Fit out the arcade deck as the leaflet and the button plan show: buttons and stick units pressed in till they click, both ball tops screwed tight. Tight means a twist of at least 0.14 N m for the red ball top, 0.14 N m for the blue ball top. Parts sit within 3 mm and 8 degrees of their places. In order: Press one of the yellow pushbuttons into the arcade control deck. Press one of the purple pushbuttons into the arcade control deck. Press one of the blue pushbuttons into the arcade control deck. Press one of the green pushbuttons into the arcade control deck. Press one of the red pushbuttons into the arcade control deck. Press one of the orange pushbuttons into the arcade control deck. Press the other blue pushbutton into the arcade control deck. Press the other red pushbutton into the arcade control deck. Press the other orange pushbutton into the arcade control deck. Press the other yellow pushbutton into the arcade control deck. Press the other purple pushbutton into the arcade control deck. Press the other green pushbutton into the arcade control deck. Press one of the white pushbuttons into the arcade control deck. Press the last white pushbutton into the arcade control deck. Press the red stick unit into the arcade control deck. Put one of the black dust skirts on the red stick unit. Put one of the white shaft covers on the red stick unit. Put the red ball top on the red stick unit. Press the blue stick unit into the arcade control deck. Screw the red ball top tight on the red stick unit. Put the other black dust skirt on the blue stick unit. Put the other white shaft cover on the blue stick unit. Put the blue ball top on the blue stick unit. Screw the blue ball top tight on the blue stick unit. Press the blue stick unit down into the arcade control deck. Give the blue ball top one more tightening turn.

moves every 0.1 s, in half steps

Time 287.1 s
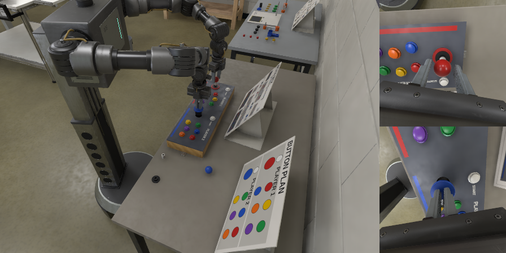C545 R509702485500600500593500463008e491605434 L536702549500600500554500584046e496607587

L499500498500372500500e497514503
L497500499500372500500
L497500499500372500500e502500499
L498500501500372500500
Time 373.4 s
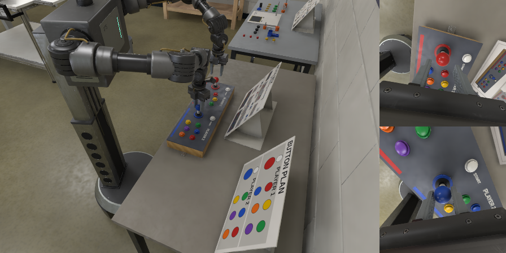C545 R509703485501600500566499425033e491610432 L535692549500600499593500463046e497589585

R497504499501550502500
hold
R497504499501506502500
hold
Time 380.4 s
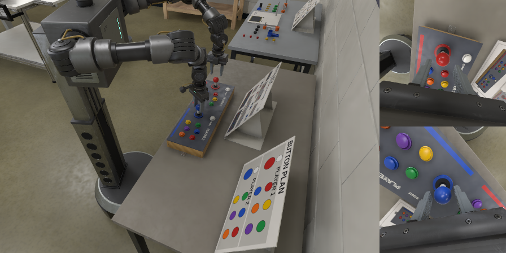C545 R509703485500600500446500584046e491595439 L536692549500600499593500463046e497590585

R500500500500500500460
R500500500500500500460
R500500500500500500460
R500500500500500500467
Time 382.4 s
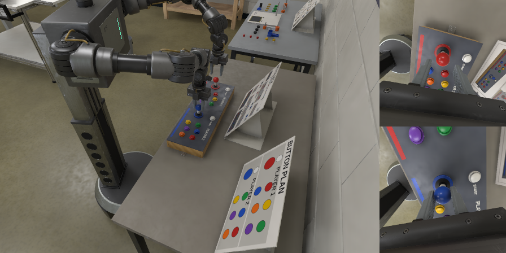C545 R509703485501600500586500450032e491610432 L536692549500600499593500463046e497590585

R497506497501614502500
R497506499501586502500e500504500
R497506499498556501500e500494509
R497506499498526501500
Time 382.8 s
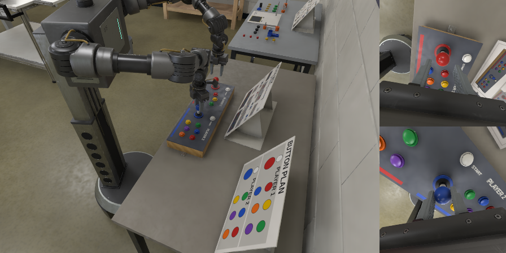C545 R509703485500600500550500414032e491610432 L536692549500600499593500463046e497590585

hold
hold
hold
R497506497500500500514
R497506497500500500509
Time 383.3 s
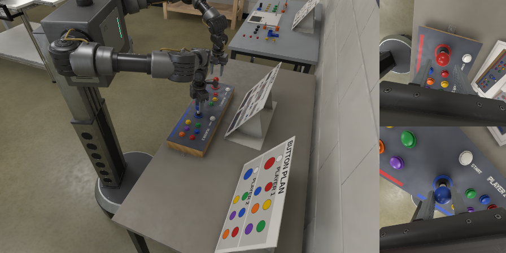C545 R509703485500600500549500413037e491609432 L536692549500600499593500463046e497590585

hold
hold
hold
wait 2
R500510500
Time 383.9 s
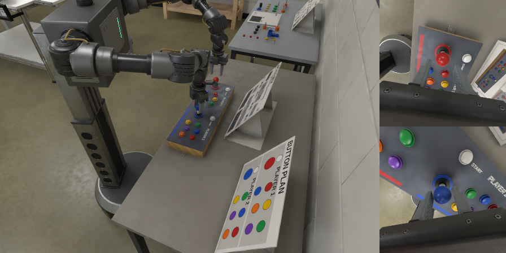C545 R508704485500600500549500413041e491610432 L536692549500600499593500463046e497590585

R500522500
R500534500
R501536502
R500534500
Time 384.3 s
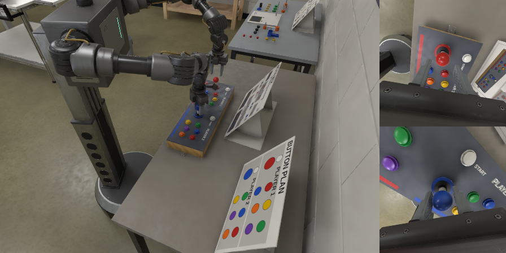C545 R509709485500600500549500413041e490614433 L536692549500600499593500463046e497590585

R500530500
R500524500
R498520501
R499516498
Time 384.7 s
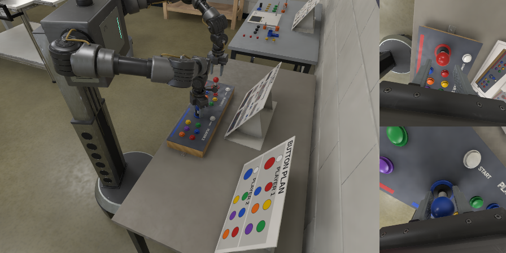C545 R509713485500600500549500413041e489616434 L535692549500600499593500463046e497589585

R497516499
R497504499
R497488499
R497468499
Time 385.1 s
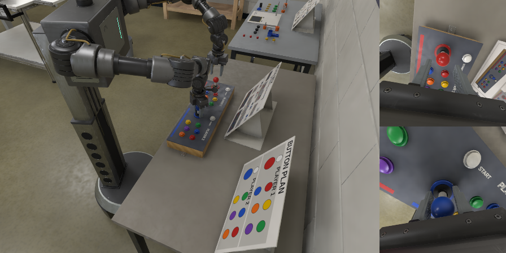C545 R509713485500600500549500413041e490616434 L536693549500600499593500463046e497590585

R499450498e508460494
R497450499
R497462499
R500480500
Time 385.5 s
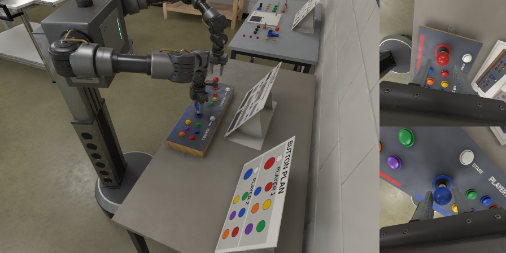C545 R508704485500600500549500413041e491610432 L535692549500600499593500463046e497590585

hold
hold
hold
R498498501
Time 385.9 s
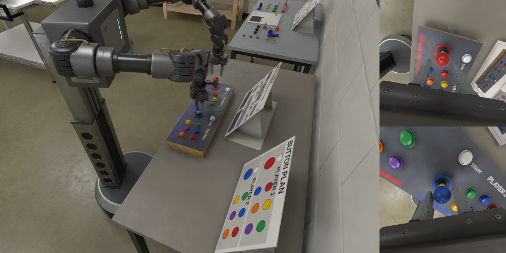C545 R509703485500600500549500413041e491609432 L536692549500600499593500463046e497590585

R498498501500500500505
hold
hold
hold
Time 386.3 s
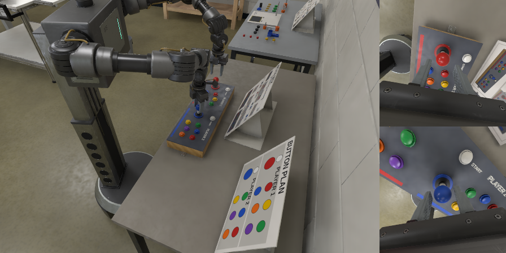C545 R509703485500600500549500413046e491609432 L536692549500600499593500463046e497590585

R500500500500474500500
R500500500500430500500
R500500500500392500500
R499500498500378500500e504468514
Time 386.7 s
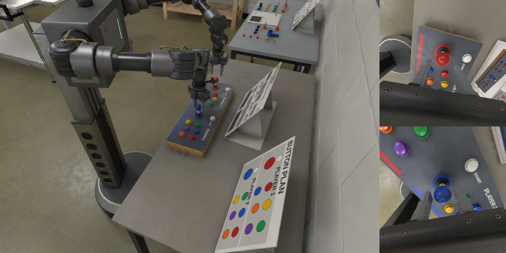C545 R509703485500600500578500437046e491607433 L536692549500600499593500463046e497590585

R499500498500374500500
R500500500500372500500
R500498500500372500500e500462520
R498500501500372500500
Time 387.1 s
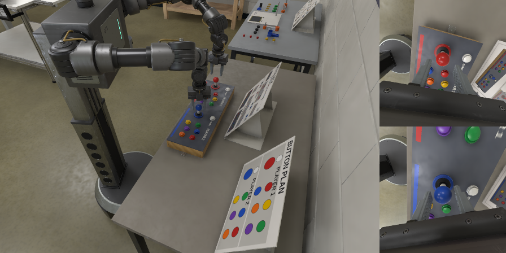C545 R509703485500600500599500515046e491601436 L536692549500600499593500463046e497590585

R499498498500374500500
R497500499500374500500e499480512
R500498500500374500500e499490507
R500500500500372500500e501494502
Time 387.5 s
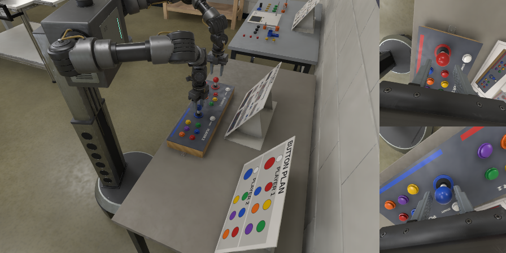C545 R508703485500600500556500583046e491596439 L536692549500600499593500463046e497590585

R502500499500372500500e502496499
R500500500500372500500e501502497
R500500500500372500500
R500500500500374500500e500500500
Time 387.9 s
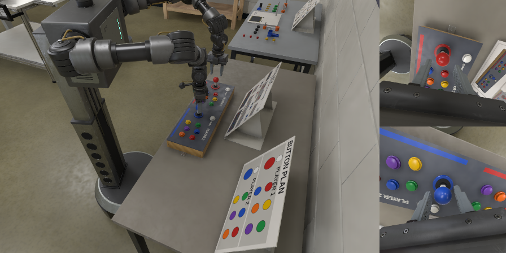C545 R508703485500600500474500597046e491596440 L536693549500600499593500463046e497590585

R500498500500374500500e501500497
R498500501500372500500e502504495
R499500498500374500500e501500497
R499500498500374500500e500498500
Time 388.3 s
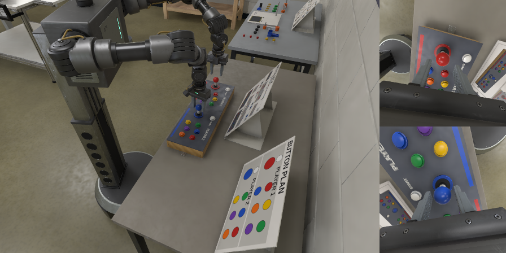C545 R509703485500600500411500546046e491595439 L536692549500600499593500463046e497590585

R500500500500374500500e500498500
R501500502500372500500e501502497
R500500500500384500500
R500500500500406500500e502504495
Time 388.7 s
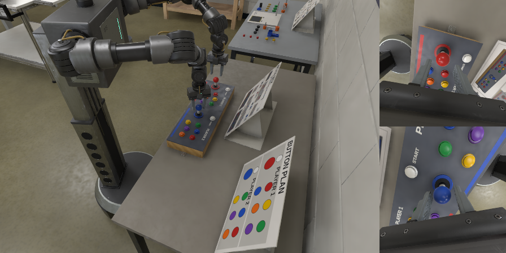C545 R509703485500600500406500467046e491595439 L536692549500600499593500463046e497590585

R500498500500438500500
R497500499501468502500
hold
R500500500
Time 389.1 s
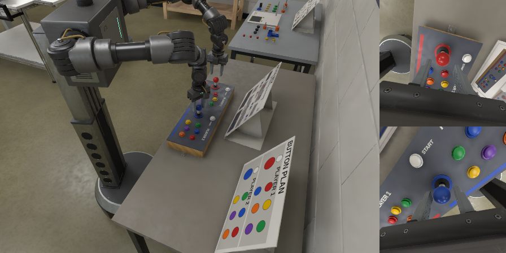C545 R508703485500600500419500442046e491596439 L536692549500600499593500463046e497590585

hold
R500500500500500500460
R500500500500500500460
R500500500500500500460
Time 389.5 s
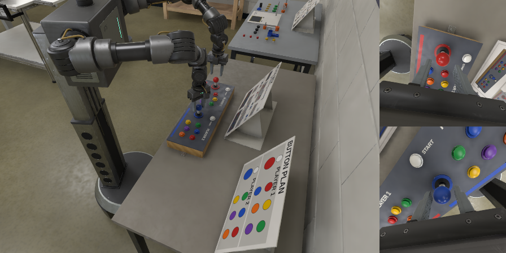C545 R509703485500600500419500442041e491596439 L536692549500600499593500463046e497590585

R500500500500502500460
R497500499500500500490
R497500499500500500490
R497500499500524500490
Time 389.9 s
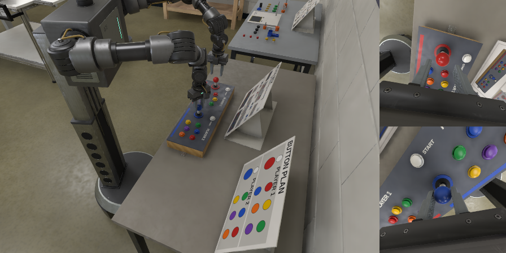C545 R509703485500600500418500442033e491596439 L536692549500600499593500463046e497590585

R497502499500570500500
R497502499500608500500
R497504499500626500500
R497504499500630500500
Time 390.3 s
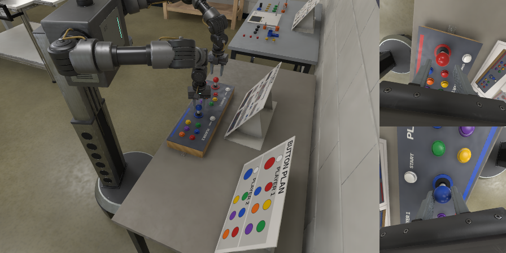C545 R509703485500600501400500504034e491600436 L536692549500600499593500463046e497589585

R498504496498634501500
R497504497499632503490
R497504497499634503490
R497502499500634500490
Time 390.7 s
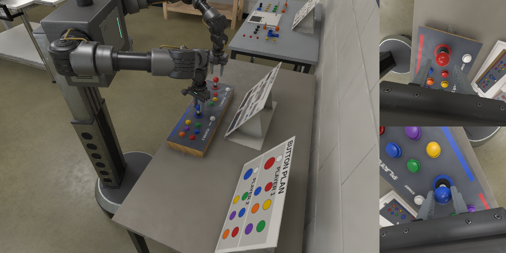C545 R509704485500600500436500577033e491607433 L536692549500600499593500463046e497590585

R497502499500632500490e499526492
R500502500500634500490e499514498
R500502500500634500490e500502500
R502502499500632500490e500506504
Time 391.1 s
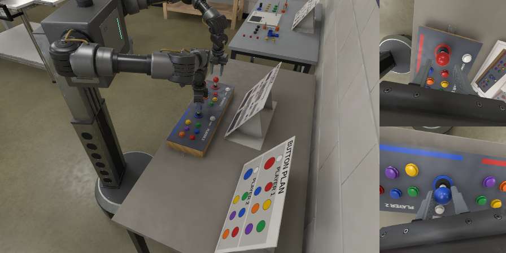C545 R509704485501600500515500599034e491610432 L536692549500600499593500463046e497590585

R499502498500632500490e500502500
R499502498501634502490e499506498
R499502498500632500490e500500500
R501502497498632501490e498500501
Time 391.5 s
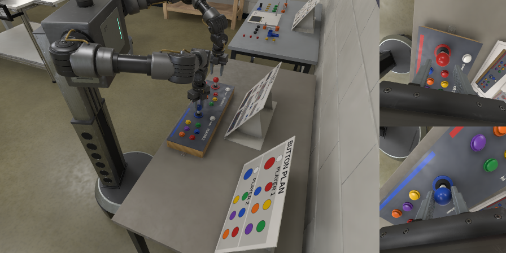C545 R509704485501600500584499555033e491611432 L536692549500600499593500463046e497590585

R500502496498632501490e499500503
R498500496500630500490e500504500
R498500496500632500490e500506500
R497500499500632500490e499500498
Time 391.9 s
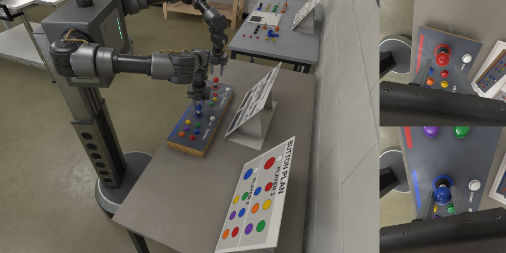C545 R509704485501600500597500474033e491611432 L536692549500600499593500463046e497590585

R498500501500632500490e500500504
R498502501500618500500e501494506
R497502499501592502500
R499500498500558500500
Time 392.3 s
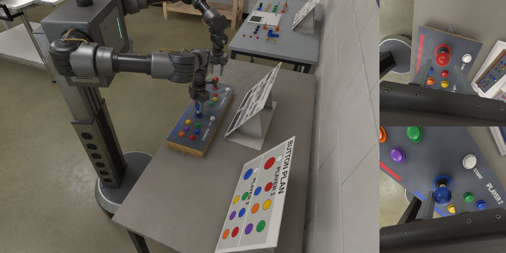C545 R509704485500600500557500418033e491610433 L536692549500600499593500463046e497590585

R499500498500528500500
hold
hold
R498502501500500500514
R498502501500500500513
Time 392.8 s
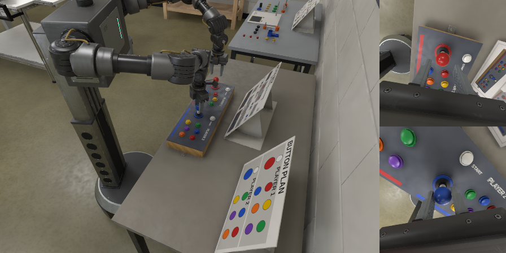C545 R509704485500600500551500414033e490611432 L536692549500600499593500463046e497590585

hold
R500500500
R500498500500492500500
R500498500500456500500e502482505
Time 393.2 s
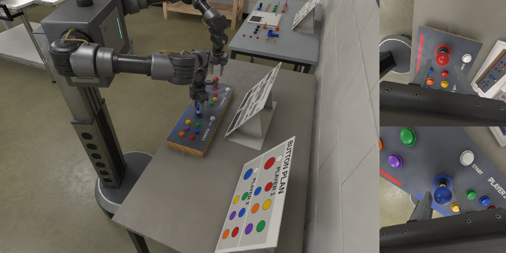C545 R508704485500600500552500414046e490611432 L536692549500600499593500463046e497590585

R500496500500412500500
R500496500500384500500
R500496500500378500500
R500498500500378500500e501464513
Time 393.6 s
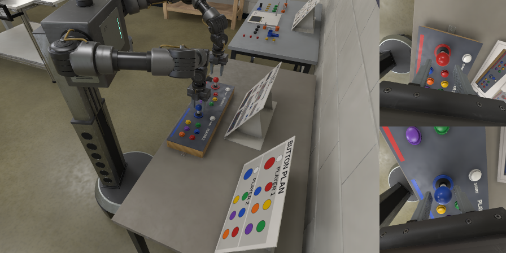C545 R509704485500600500593500464046e491606434 L536692549500600499593500463046e497590585

R500500500500376500500
R499500498500376500500
R499500498500376500500e500466515
R499498498500376500500
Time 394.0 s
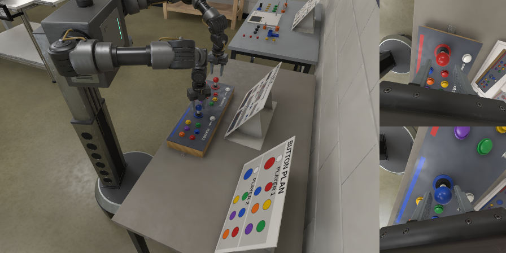C545 R509704485500600500590500543046e491600437 L536692549500600499593500463046e497590585

R500498500500378500500
R501498502500378500500e499484512
R500500500500378500500e499500503
R500500500500376500500
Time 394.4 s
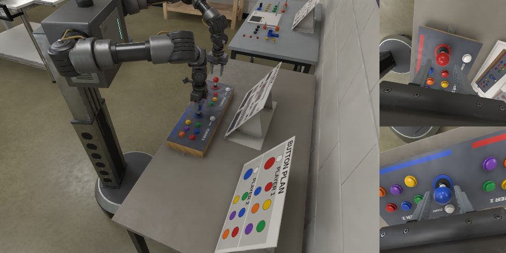C545 R509703485500600500531500595046e491596439 L536692549500600499593500463046e497590585

R499500498500378500500e499500503
R500498500500376500500e499502503
R498500501500376500500e501504497
R500502500500376500500e500504500
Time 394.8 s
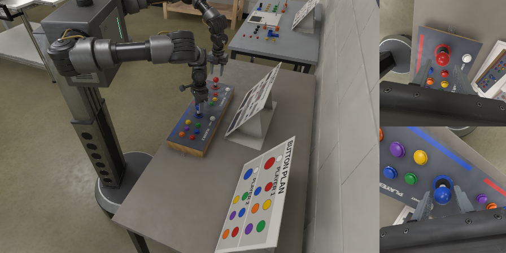C545 R508704485500600500452500588046e491596439 L536692549500600499593500463046e497590585

R500500500500378500500e501502497
R500500500500378500500e500500500
R499498498500376500500e500496500
R499498498500376500500e502500495
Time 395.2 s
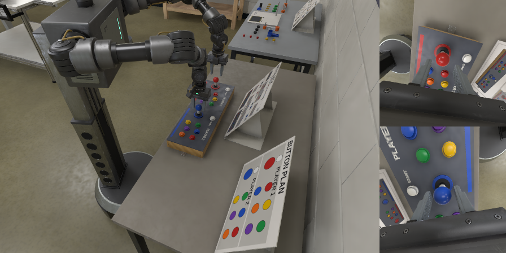C545 R509704485500600500403500526046e491596439 L536692549500600499593500463046e497590585

R500500500500376500500
R500502500500378500500e500502500
R500500500500382500500e502504495
R498500501500410500500
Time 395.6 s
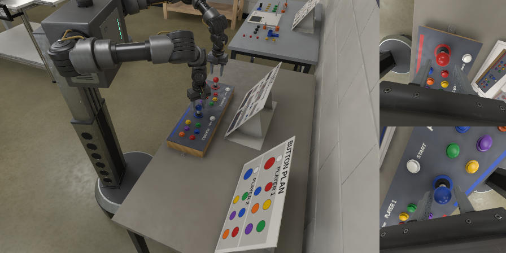C545 R508704485500600500414500449046e491596439 L535693549500600499593500463046e497590585

R500498500500444500500
R500500500500474500500
hold
R500500500
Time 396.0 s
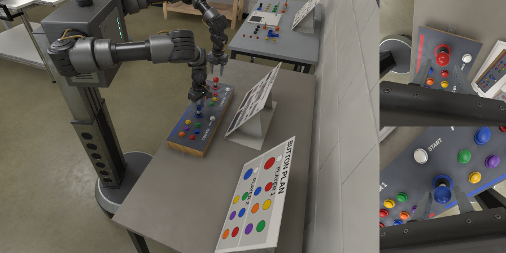C545 R509704485500600500430500428046e491595440 L536692549500600499593500463046e497590585

hold
R499500498500502500460
R499500498500500500460
R500500500500500500460
